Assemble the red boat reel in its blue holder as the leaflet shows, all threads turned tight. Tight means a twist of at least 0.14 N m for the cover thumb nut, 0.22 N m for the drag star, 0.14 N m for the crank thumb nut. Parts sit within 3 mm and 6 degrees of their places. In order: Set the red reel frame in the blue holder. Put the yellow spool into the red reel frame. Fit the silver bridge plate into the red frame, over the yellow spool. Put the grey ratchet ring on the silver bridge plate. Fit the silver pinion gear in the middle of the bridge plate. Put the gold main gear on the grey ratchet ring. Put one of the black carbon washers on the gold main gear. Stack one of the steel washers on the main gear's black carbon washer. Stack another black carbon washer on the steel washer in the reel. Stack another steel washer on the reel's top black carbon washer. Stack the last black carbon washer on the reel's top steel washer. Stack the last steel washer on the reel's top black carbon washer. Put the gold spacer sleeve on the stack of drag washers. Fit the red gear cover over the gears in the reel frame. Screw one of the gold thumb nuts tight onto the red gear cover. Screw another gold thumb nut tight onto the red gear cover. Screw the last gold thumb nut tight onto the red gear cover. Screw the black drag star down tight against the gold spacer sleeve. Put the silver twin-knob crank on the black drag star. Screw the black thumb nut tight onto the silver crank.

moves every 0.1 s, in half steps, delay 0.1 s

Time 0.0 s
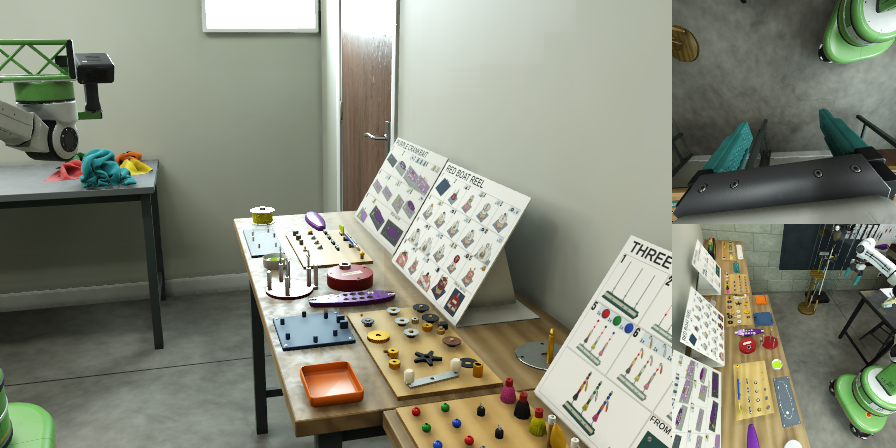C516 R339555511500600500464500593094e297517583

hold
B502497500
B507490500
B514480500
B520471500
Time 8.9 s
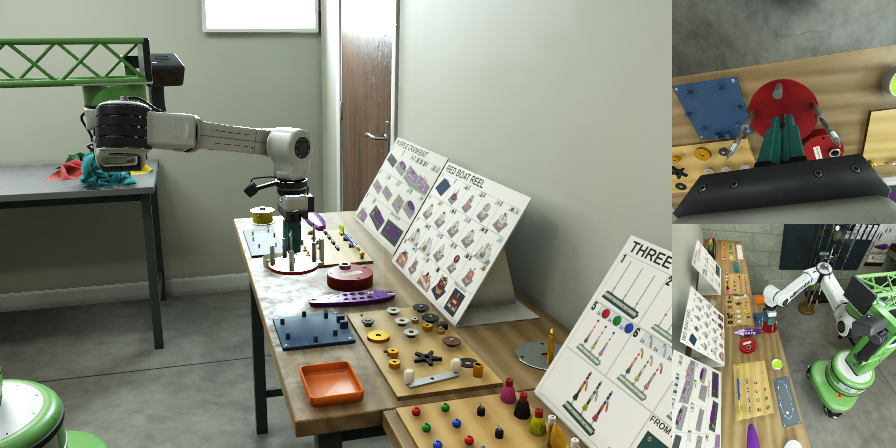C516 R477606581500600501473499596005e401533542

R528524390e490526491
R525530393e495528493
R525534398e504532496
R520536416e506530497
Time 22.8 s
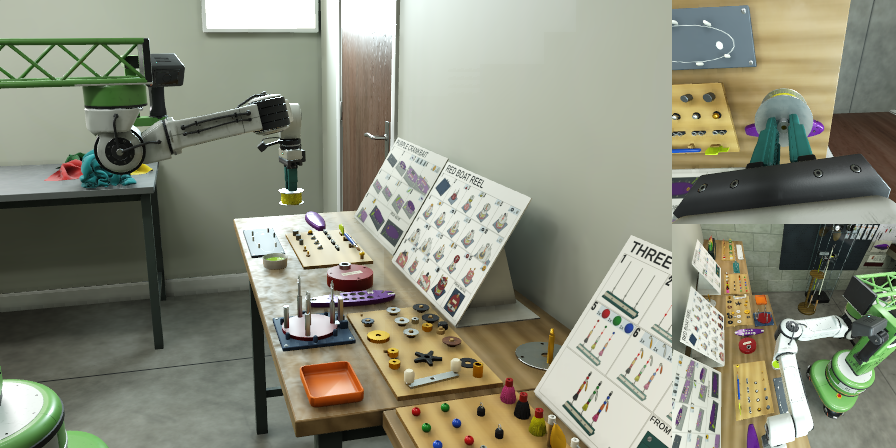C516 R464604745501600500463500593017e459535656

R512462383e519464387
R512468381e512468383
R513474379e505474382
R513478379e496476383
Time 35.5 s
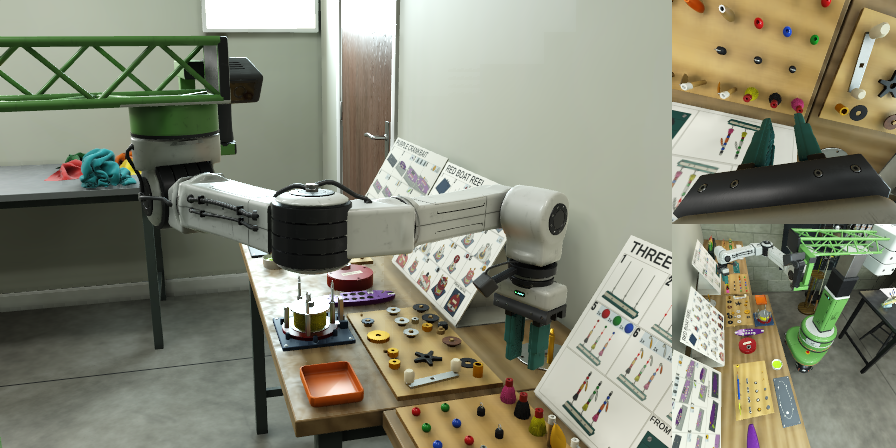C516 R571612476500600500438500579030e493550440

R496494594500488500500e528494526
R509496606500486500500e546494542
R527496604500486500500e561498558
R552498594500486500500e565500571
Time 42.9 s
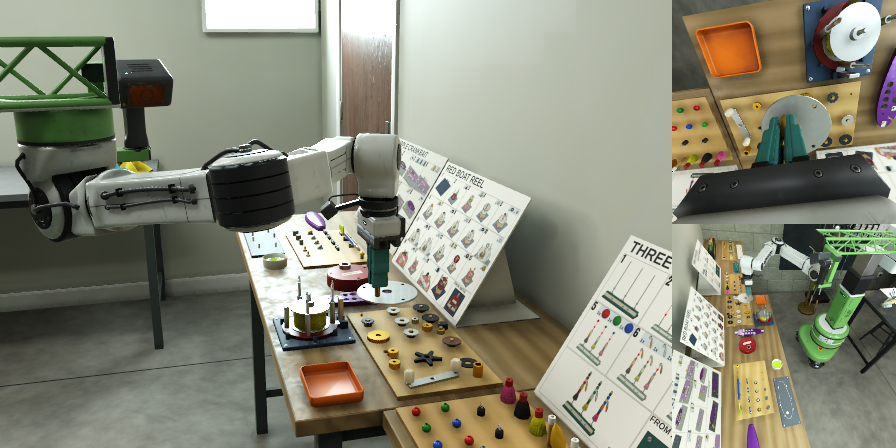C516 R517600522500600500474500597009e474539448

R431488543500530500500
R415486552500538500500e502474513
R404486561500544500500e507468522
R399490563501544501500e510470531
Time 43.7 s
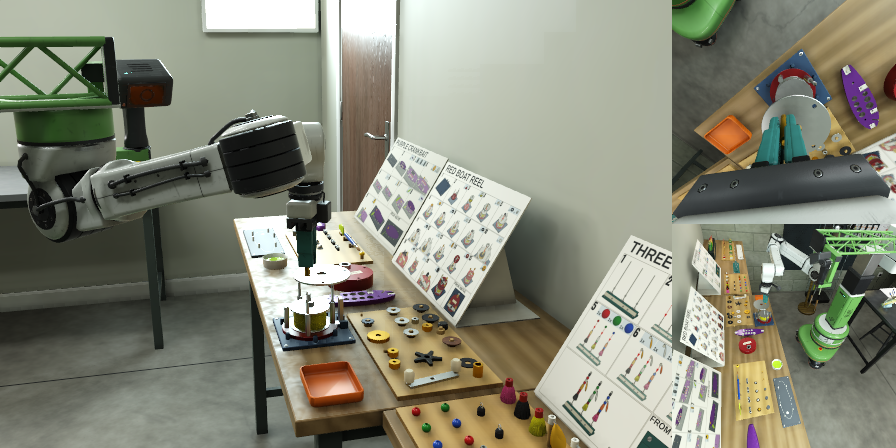C516 R482598544500600500528500596009e477529458

R475514515500512500500
R490514508
hold
hold
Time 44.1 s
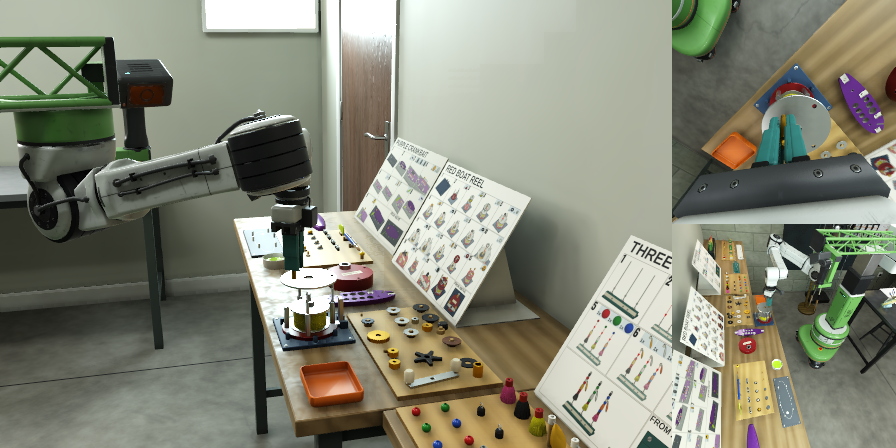C516 R479601546500600500533500594009e479530460

R500498500500500500500
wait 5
R499500499
R499504499
R499508499
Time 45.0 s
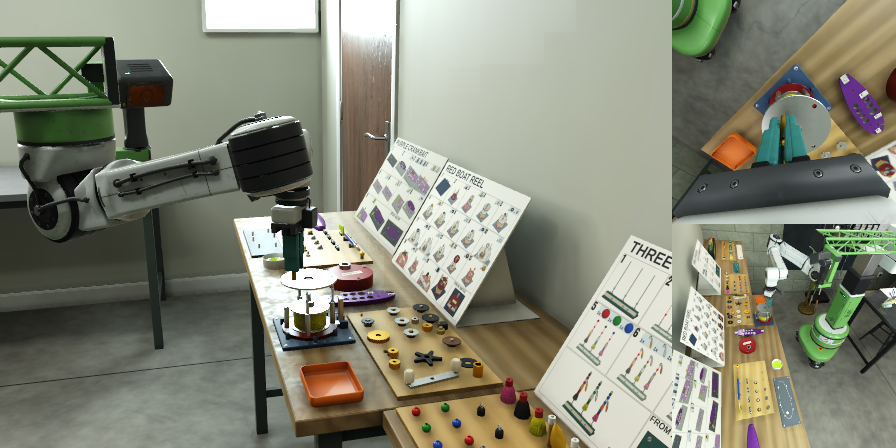C516 R479601546500600500533500594009e479530460

R500510500
R500510500
R500510500
R500510500
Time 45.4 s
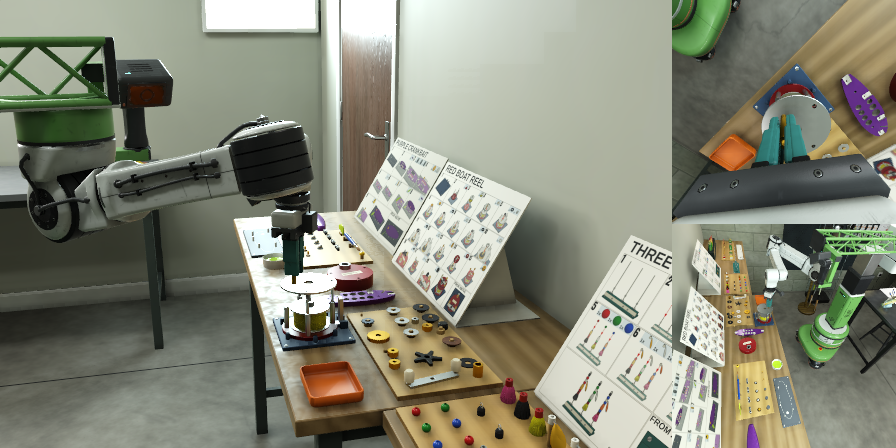C516 R479603546500600500533500594009e479532460

R500510500
R500512500
R500512500
R500510500
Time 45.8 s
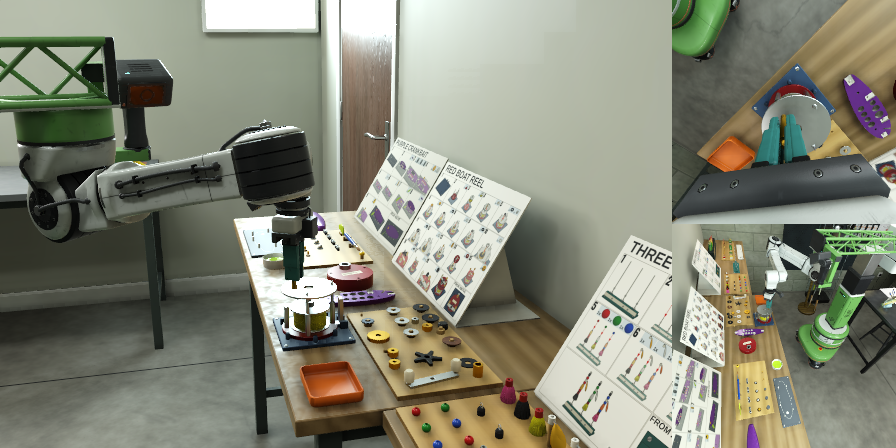C516 R479606546500600500533500594009e480534461

R497508500
R497510500
R500512500
R500512500
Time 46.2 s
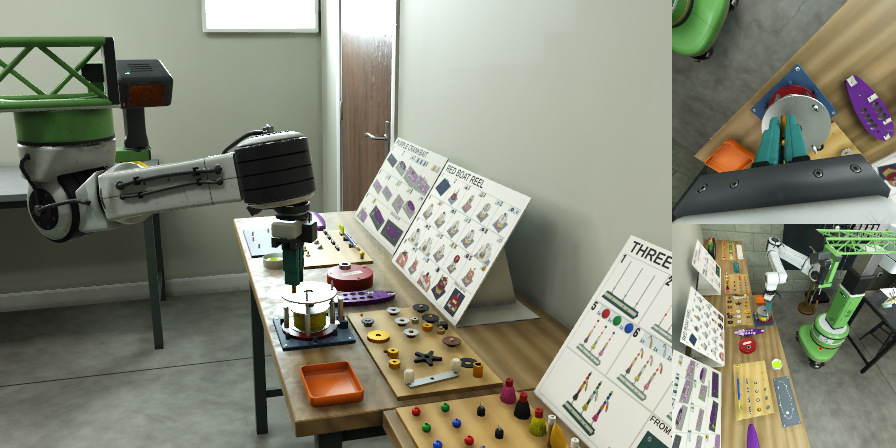C516 R479609546500600500533500594009e480535461

R500510500
R500510500
R500510500
R500510500
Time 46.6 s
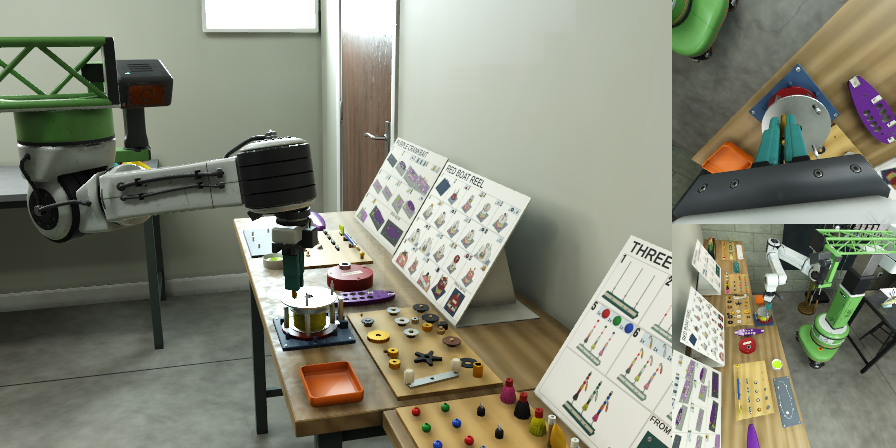C516 R479611546500600500533500594009e480537461

R499510499
R499510499
R500508500
hold
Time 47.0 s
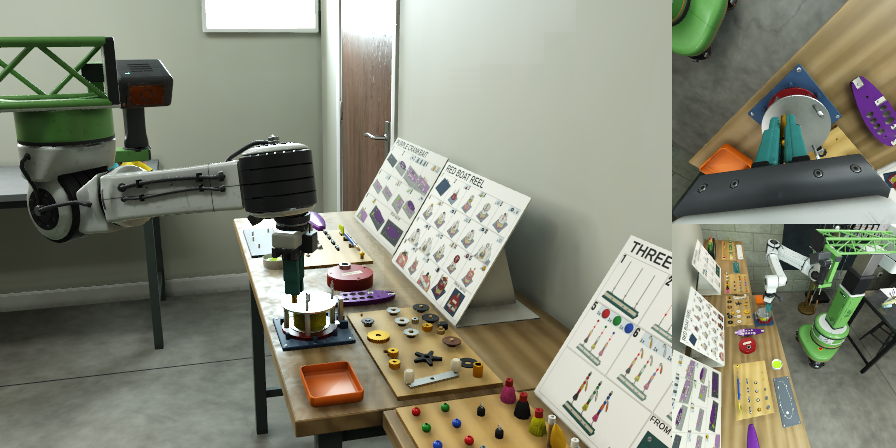C516 R479613546500600500533500594009e481539461

hold
R500500500500502500525
hold
R500500500500500500500
hold
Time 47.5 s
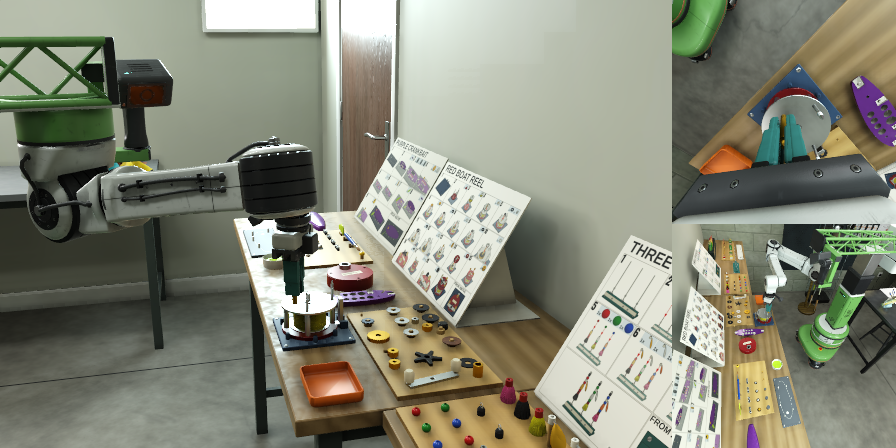C516 R479613546500600500534500594009e481539461

hold
hold
hold
hold
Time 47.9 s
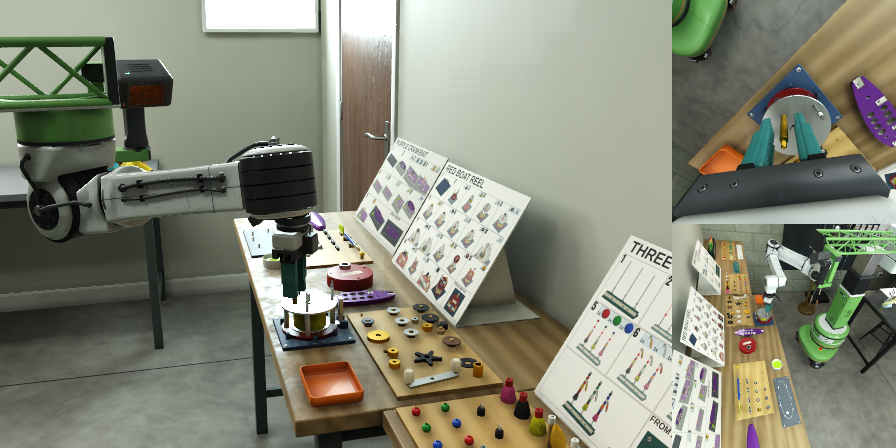C516 R479613546500600500533500594034e481539461

R499498499
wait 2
R500498500
R500494500
R500474500e496478502
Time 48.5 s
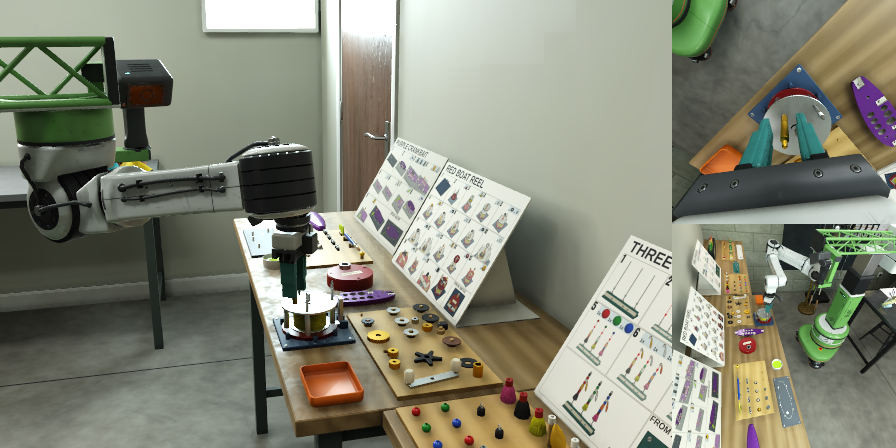C516 R479613546500600500533500594034e481539461

R500452500e491462498
R501432501e489456498
R507426501500498500500e487456496
R531442504500490500500
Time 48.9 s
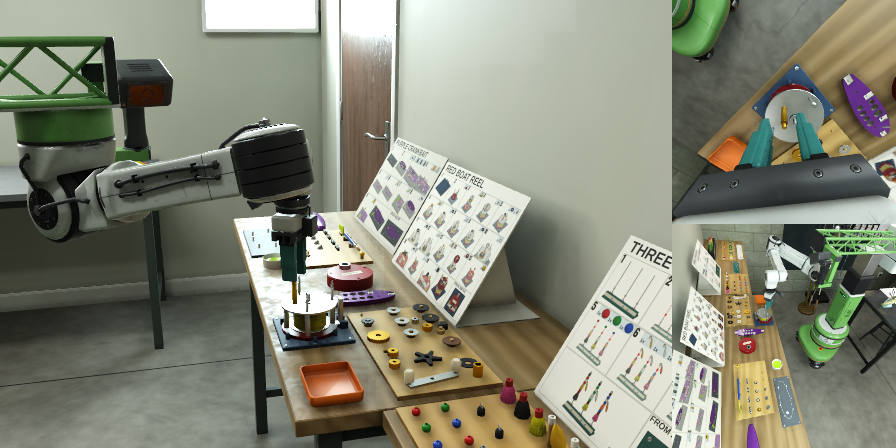C516 R479603546500600500533500594034e479532461

R560468506499482501500
R585502510499476501500
R600526513500472500500
R601550511500470500500e521546525
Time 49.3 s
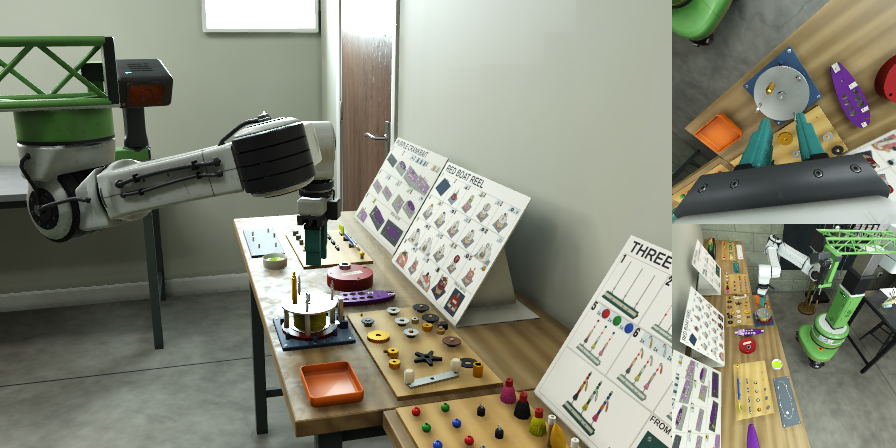C516 R495599548499600500517500598034e481533463

R597566510501472499500e521550530
R581580509501476499500e520556529
R564586507500480497500e517558526
R541578505500488497500e511548518
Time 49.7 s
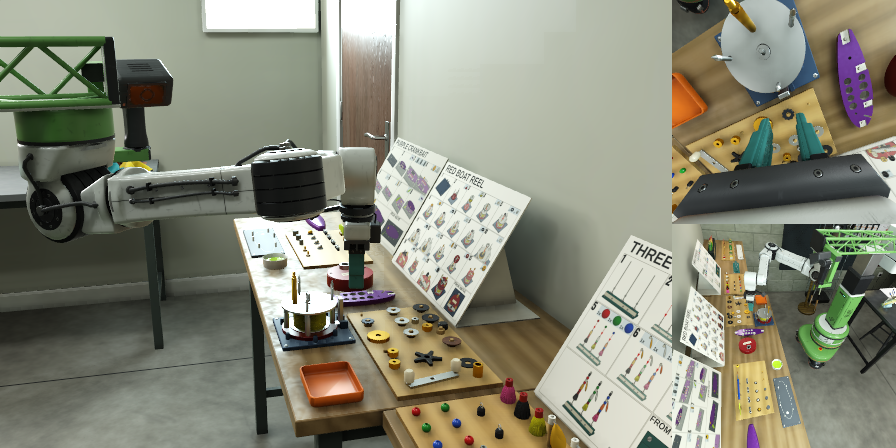C516 R513614550499600500500500600034e485544469

R523562502500494497500
R507540501
R501522501
R500510500500500500500
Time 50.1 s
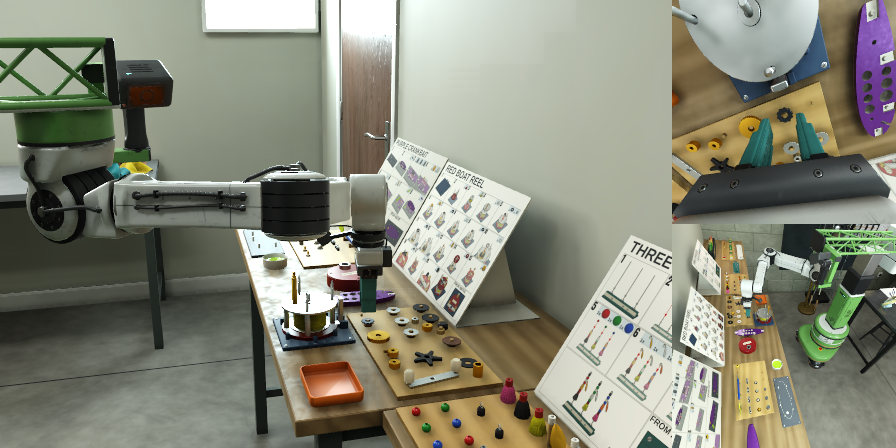C516 R515624550500600500497500600034e485550471

hold
hold
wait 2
R499516501
R500534503
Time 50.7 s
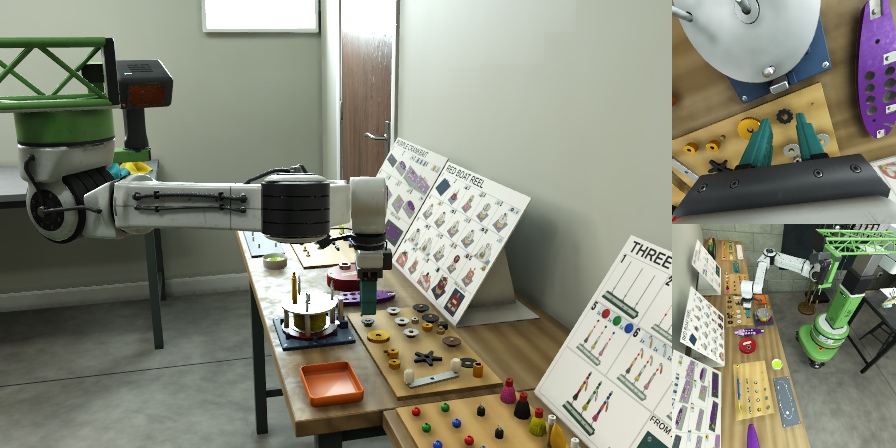C516 R516624550500600500497500600034e486551471

R500536503
R500524500
R499512499
hold
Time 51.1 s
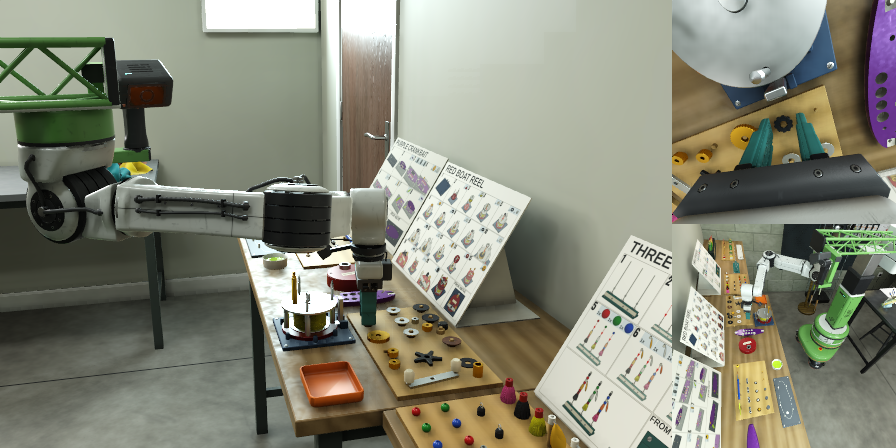C516 R515630550500600500497500600034e486555471

hold
hold
hold
R500500500500500500466
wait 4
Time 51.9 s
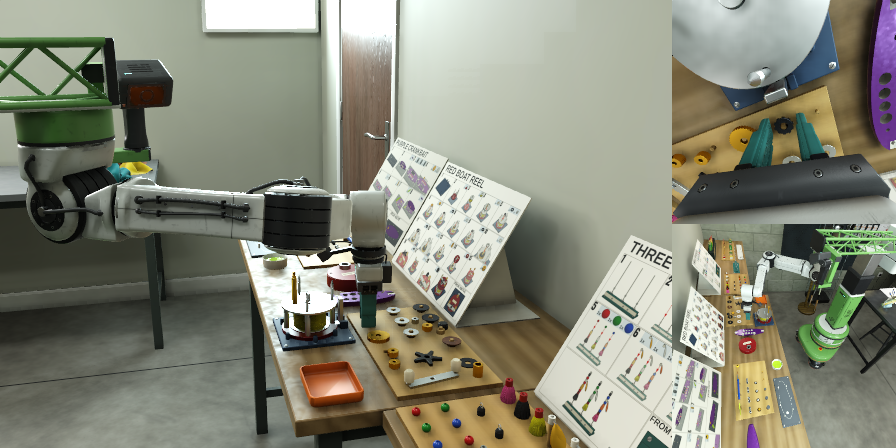C516 R515631550500600500497500600028e486555471

hold
hold
hold
R500486500
R500464500e498474496
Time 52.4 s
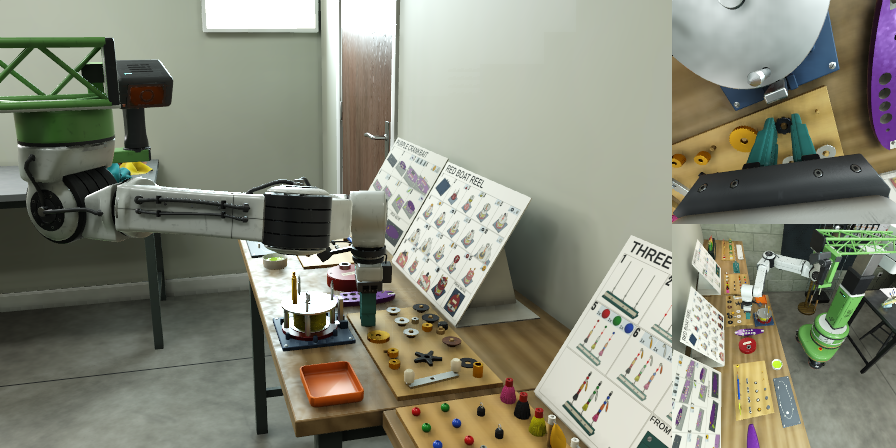C516 R515631550500600500497500600022e486555471

R496434499e497456494
R489410498e494444489
R470400497e489440482
R446402494e485438475
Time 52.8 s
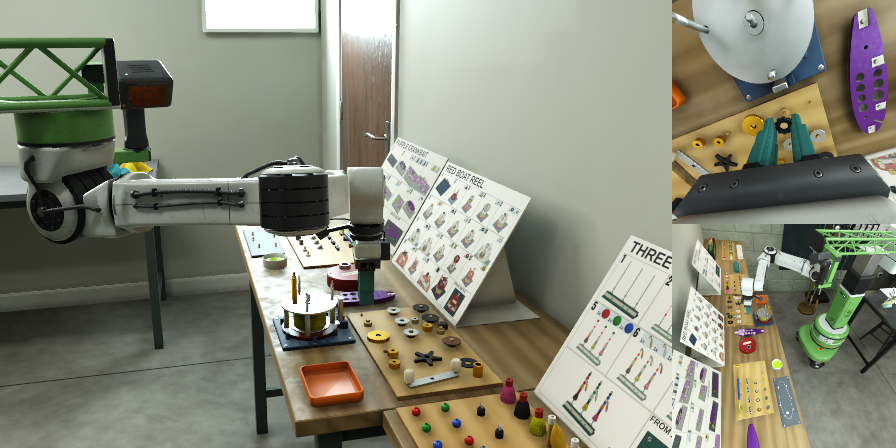C516 R513614550500600500497500600022e485544469

R422418491500502500500e482446472
R406434487e479452467
R398452488500502503500e480460471
R393470486500502503500e482468475
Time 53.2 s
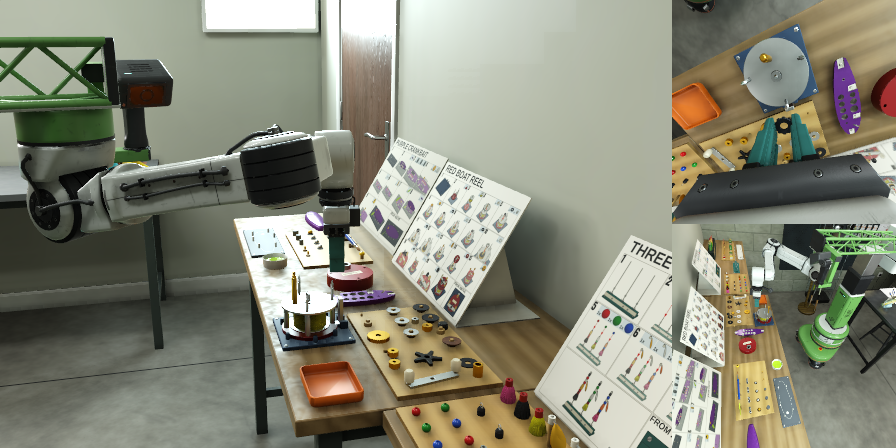C516 R495599548501600500498500600022e480534463

R407488489500504503500
R429506492
R457516496
R480516498
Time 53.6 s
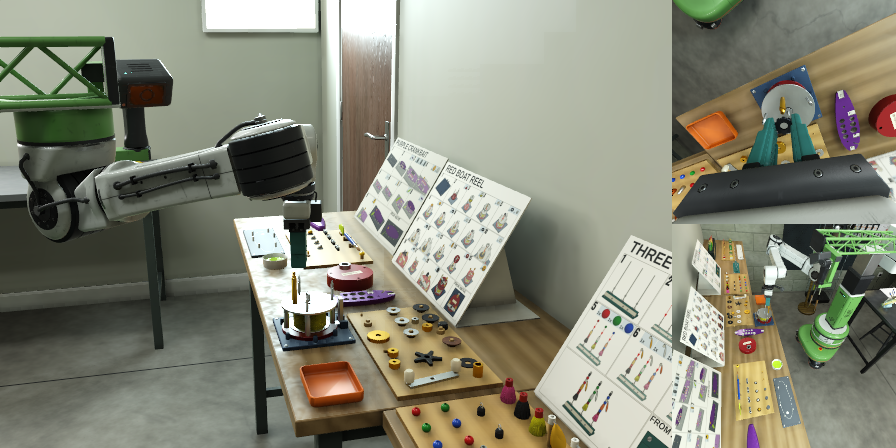C516 R480599546500600500500500600022e479532460

R493510499500500500500
hold
hold
R500500500
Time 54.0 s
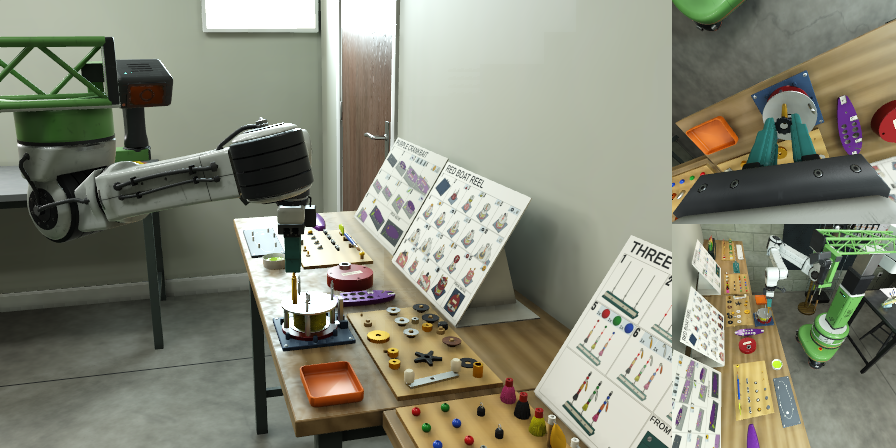C516 R479601546500600500500500600022e479532460

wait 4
R500500500
R500502500
R500504503500498500500
R499508501
R500510500
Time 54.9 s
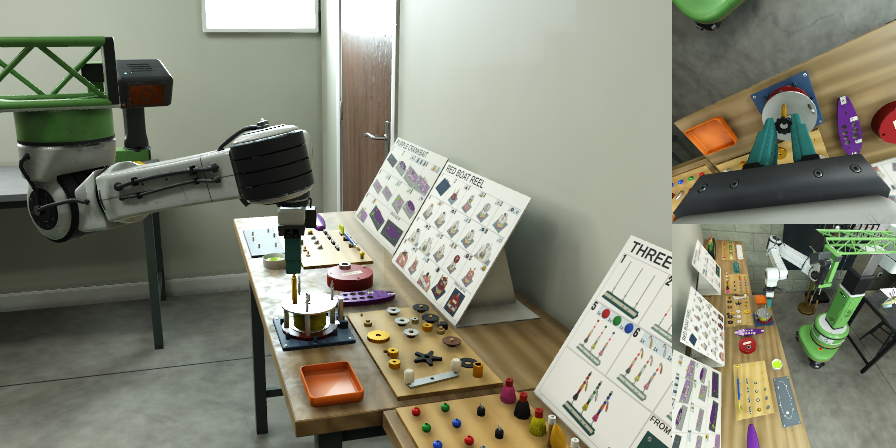C516 R479602546500600500499500600022e479533460

R500510500
R500510500
R500510500
R500510500
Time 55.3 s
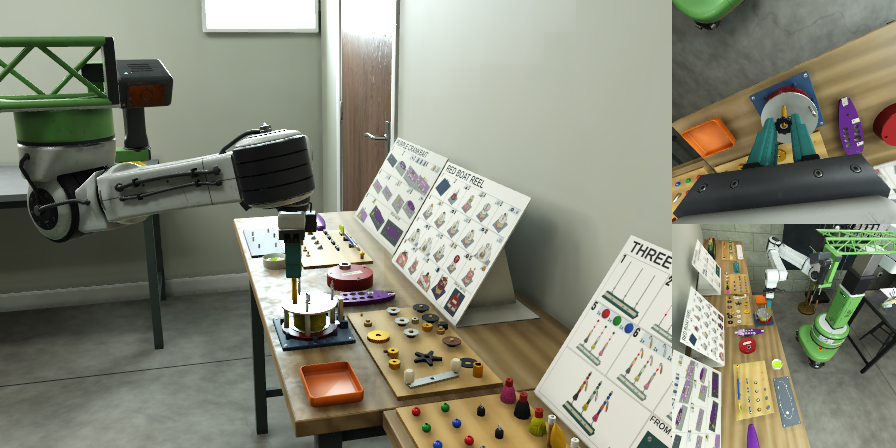C516 R479604546500600500499500600022e480534460

R500510500
R500510500
R500510500
R500508500
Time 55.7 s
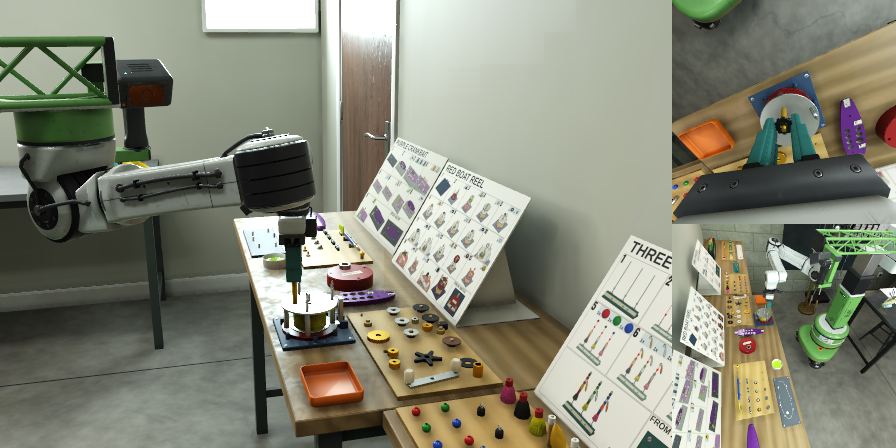C516 R479606546500600500499500600022e480536460

hold
hold
hold
R497520500
R497542500e506522503
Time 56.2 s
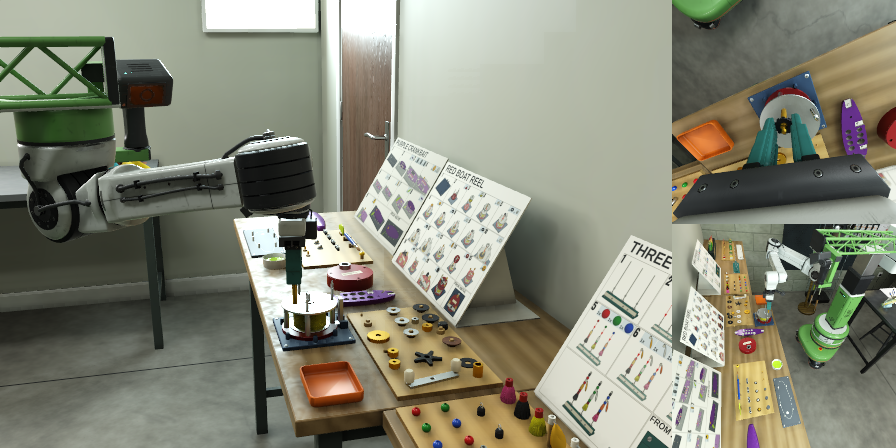C516 R479607546500600500499500600022e480537460

R500552500e506526503
R500546500
R500534500
R500520500
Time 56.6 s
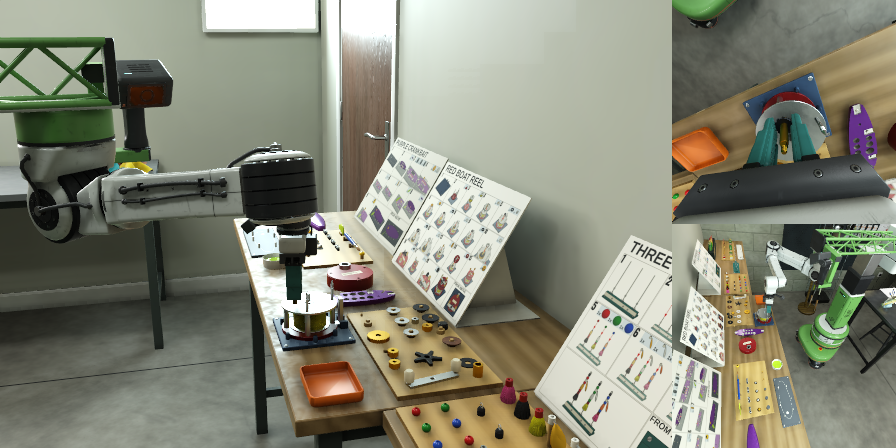C516 R479617546500600500499500600022e481543461

hold
R500502500
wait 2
R500500500500500500510
R500500500500500500508
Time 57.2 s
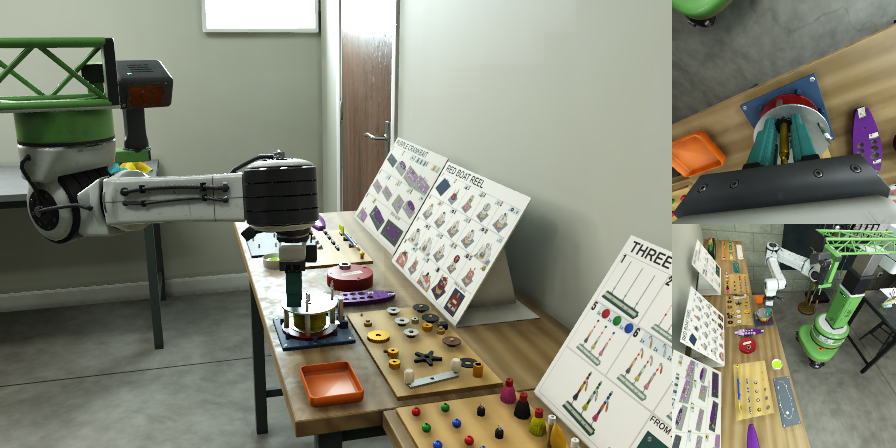C516 R479619546500600500499500600022e482544461

hold
hold
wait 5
R500498500
R500486500
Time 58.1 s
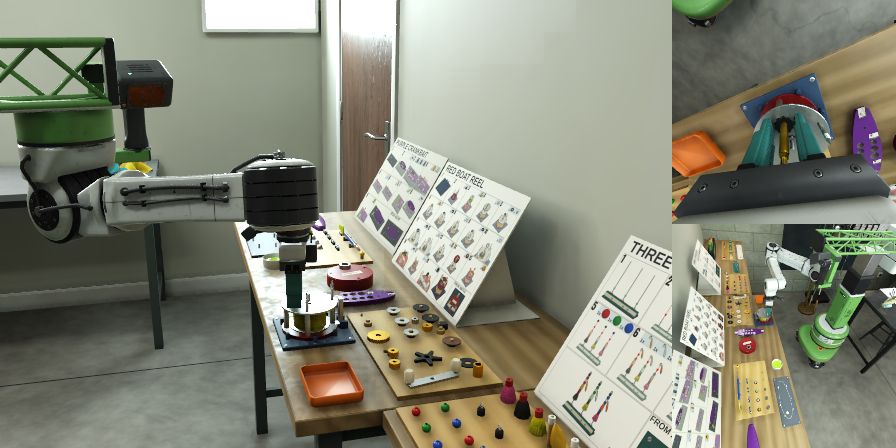C516 R479619546500600500499500600030e482544461

R500462500
R500434500
R500412500
R507410501e487444496
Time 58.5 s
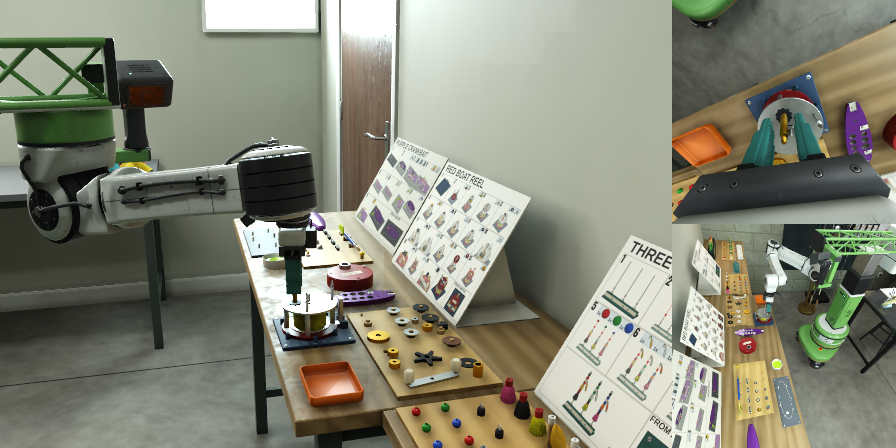C516 R479607546500600500499500600030e480536460

R520428502500498500500e489454501
R547458505500494500500e497478506
R578490509500492500500e508506515
R600514513500490500500e517524526
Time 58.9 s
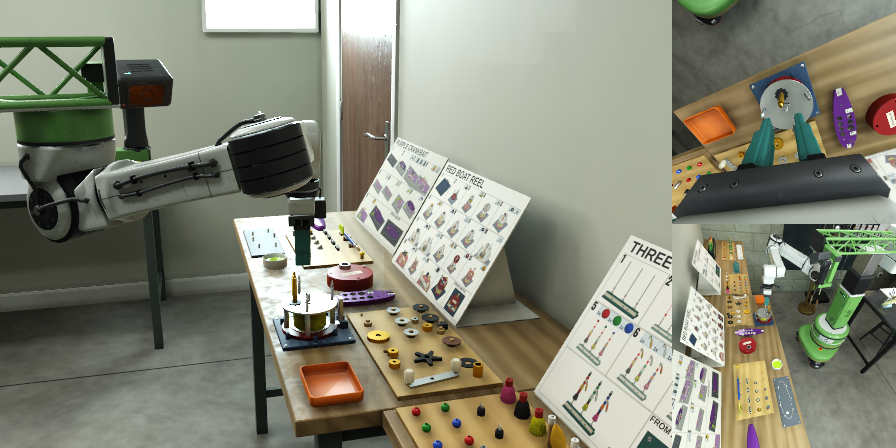C516 R488597547500600500496500600030e479531461

R608532512500488500500e520536529
R608540512500488500500e521540533
R607548511500490500500e521544536
R605554512500490497500e520542540
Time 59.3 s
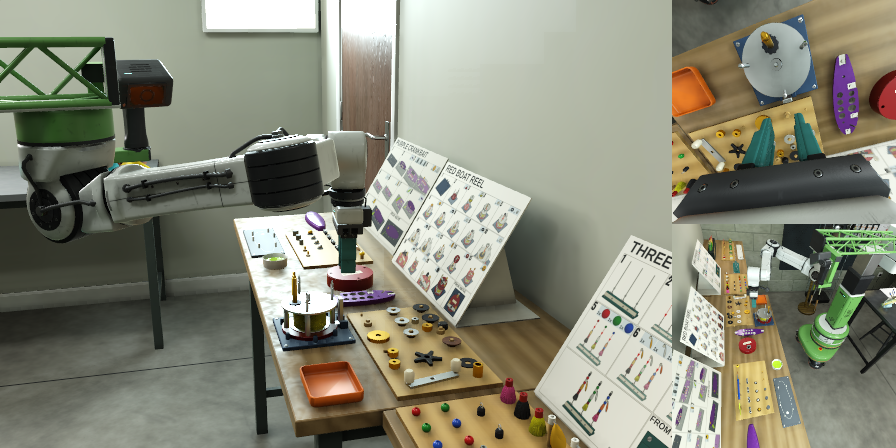C516 R510604550499600500488500599030e484539468

R604558511500488497500e519542544
R600562513500488497500
R595564511500490497500
R580560508499492499500
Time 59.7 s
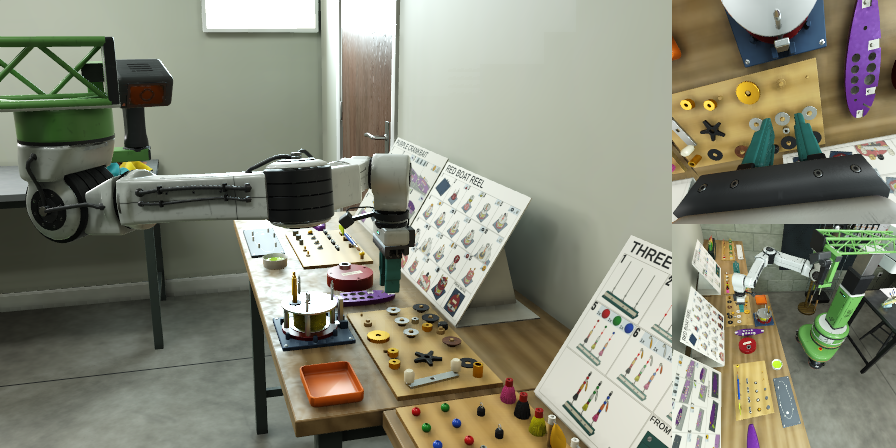C516 R529615552499600500481500598030e487546476

R557548506500494497500
R536536505500496497500
R517524502
R507512501
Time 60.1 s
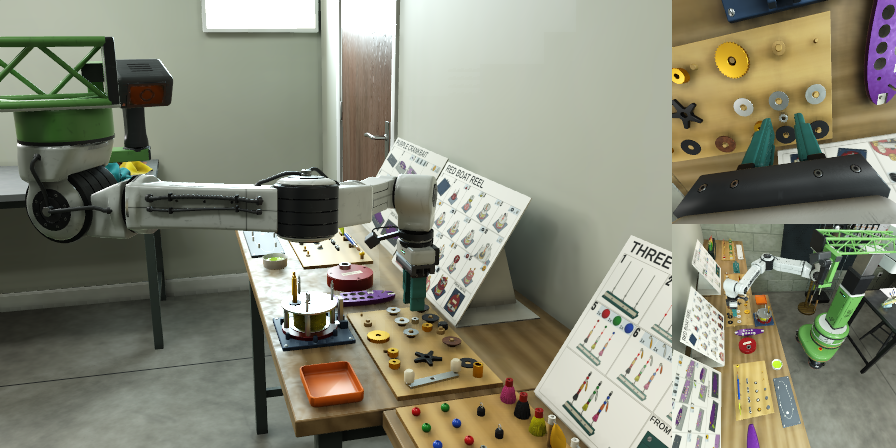C516 R540625553500600500477500597030e489555485

R503504500
hold
hold
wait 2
R500518497500500500496e500506500
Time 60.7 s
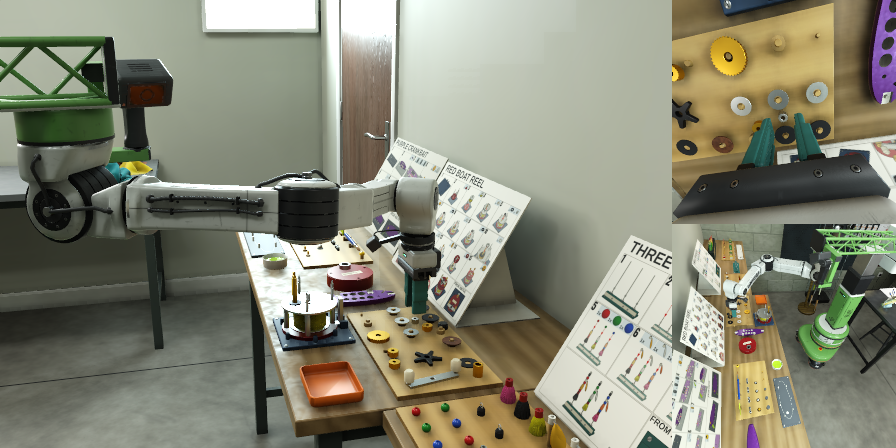C516 R540625553500600500477500597030e489555485

R500534497e500510503
R501536499e499516501
R500524500
R500514500
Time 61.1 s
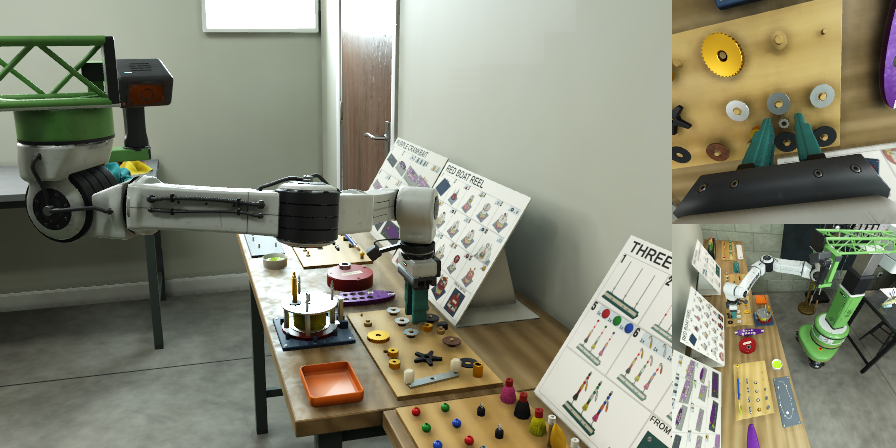C516 R540631553500600500477500597027e489558485

hold
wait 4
R499500499500500500474
hold
hold
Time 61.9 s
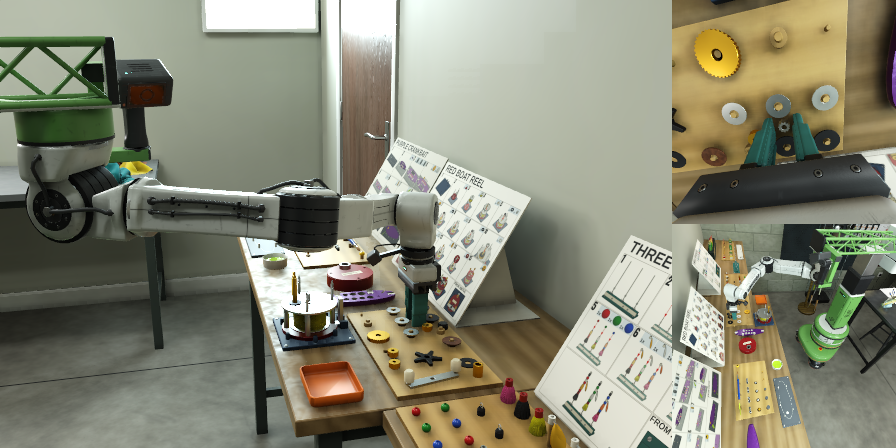C516 R540633553500600500477500597026e489558485

hold
hold
hold
R500486500
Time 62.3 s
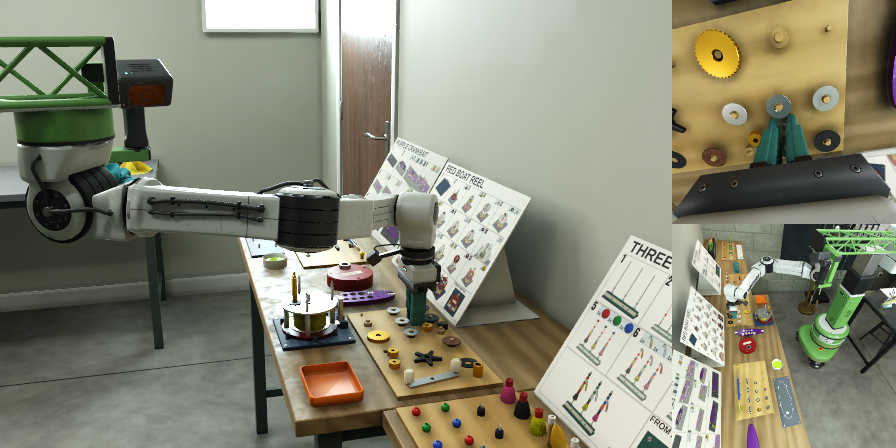C516 R540633553500600500477500597012e489558485

R499462501
R484436499
R459418495
R433414493e489440452
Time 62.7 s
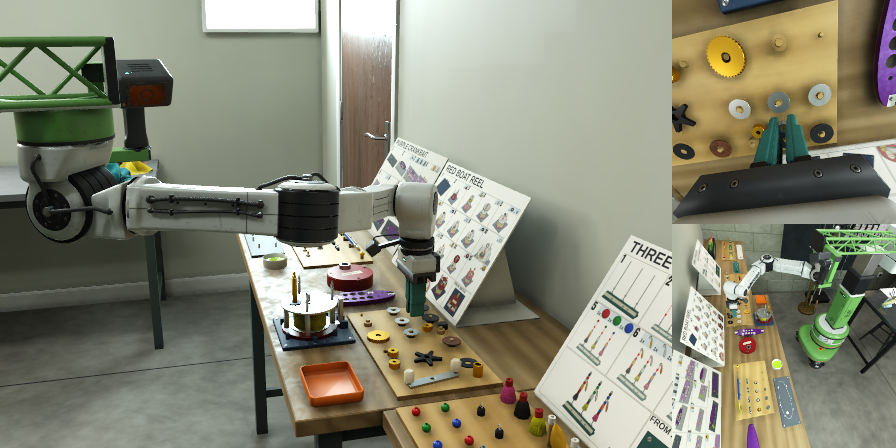C516 R538624553500600500477500597011e488553481

R413422491e486442450
R400434490e482450446
R392446488e481456450
R388456489e479460451
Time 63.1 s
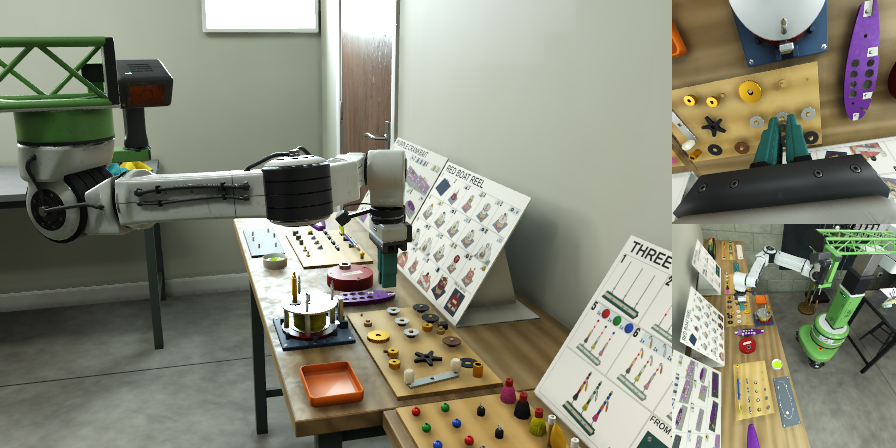C516 R522610551501600500477500597011e486544473

R383468488500500503500e481470458
R385486490e484482464
R391508489e489496474
R412530493e495508485
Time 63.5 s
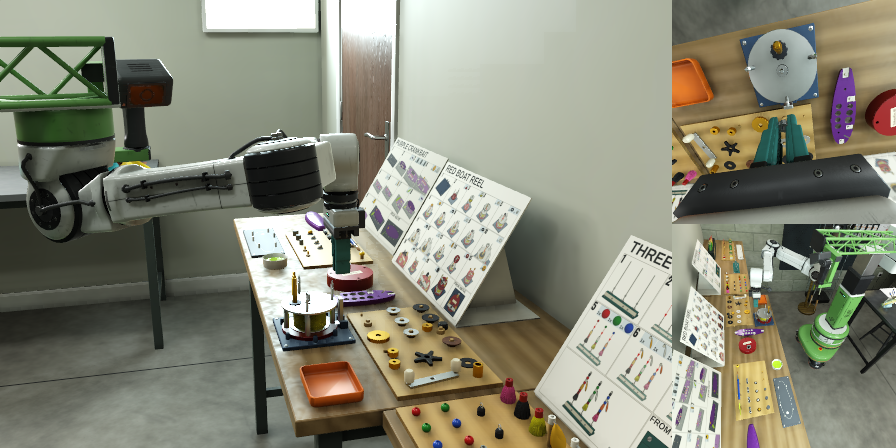C516 R499603549501600500477500597011e482537464

R443544494e500518492
R472542498
R490528499
R497514500
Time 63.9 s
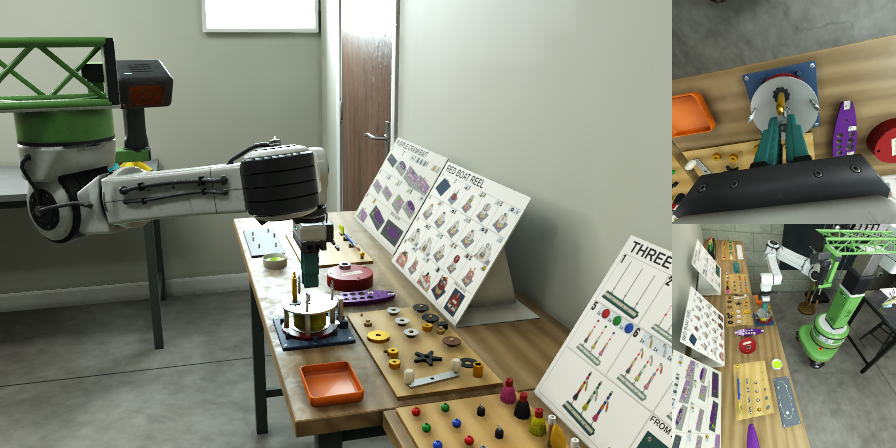C516 R486611547500600500477500597011e481540462

hold
R500502500
hold
hold
hold
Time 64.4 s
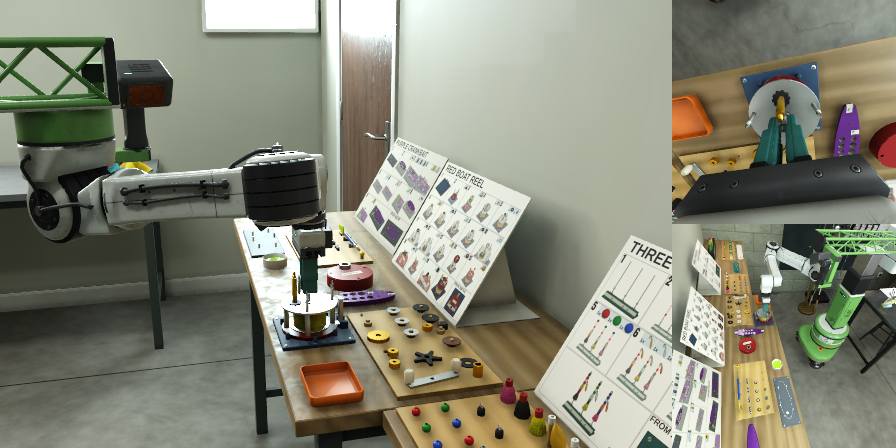C516 R486613547500600500477500597011e482541462

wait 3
R499500501
R499504501
R500508500
R500510500
R500512500
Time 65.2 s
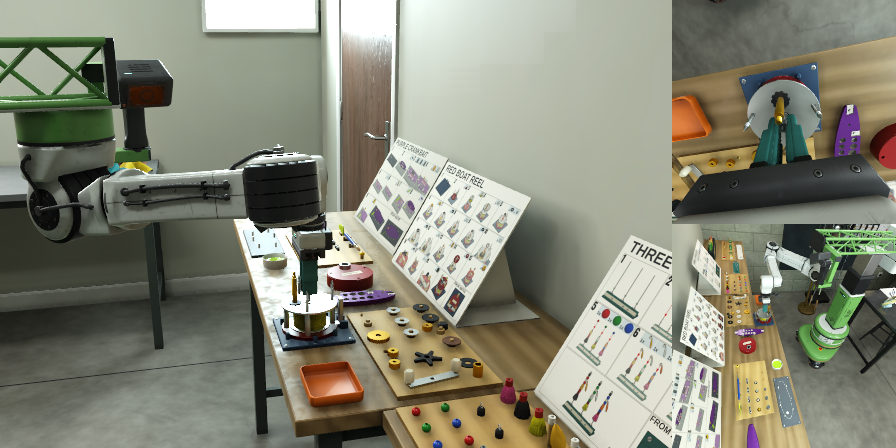C516 R486614547500600500477500597011e482542462

R499512499
R499512499
R500510500
R500512500
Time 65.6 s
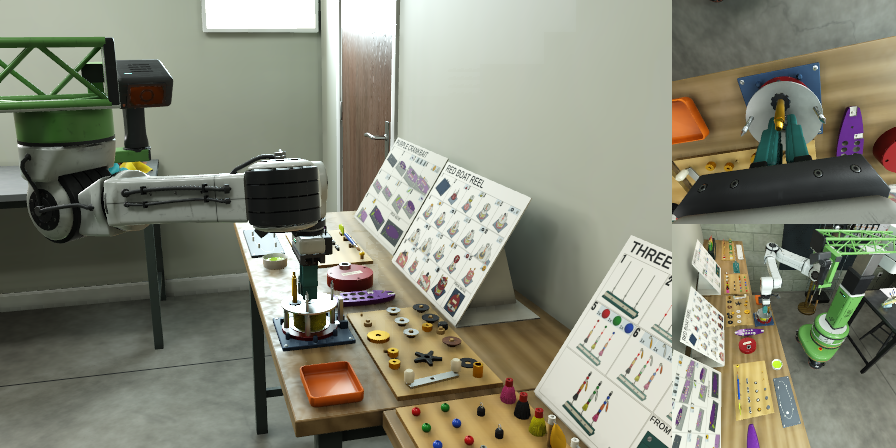C516 R486617547500600500477500597011e482544462

R500508500
hold
R500500500
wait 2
R500500500500500500531
hold
R500498500
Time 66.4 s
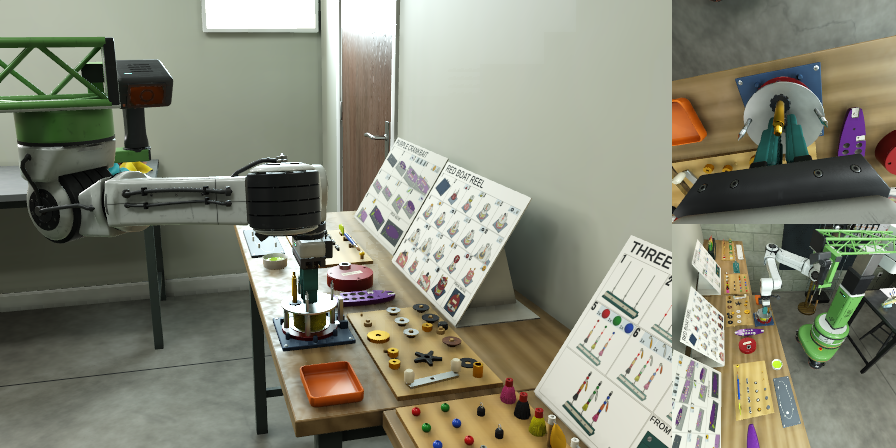C516 R486618547500600500477500597011e482545462

hold
hold
hold
hold
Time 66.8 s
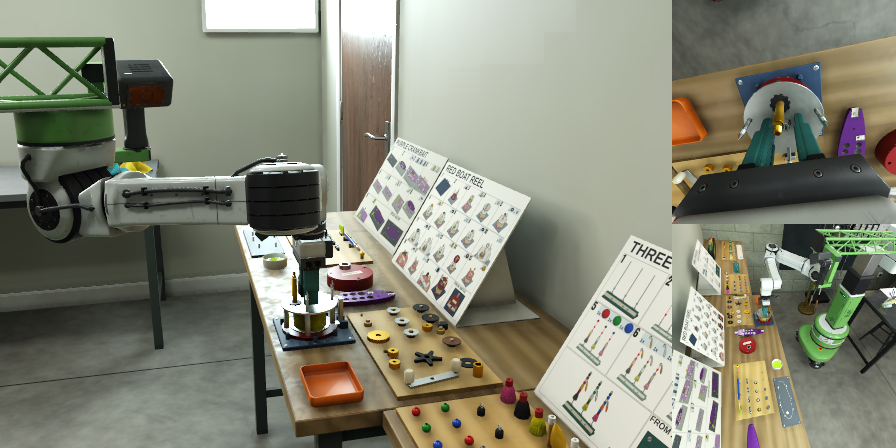C516 R486618547500600500477500597034e482545462

hold
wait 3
R499498499
R499494499
R500472500
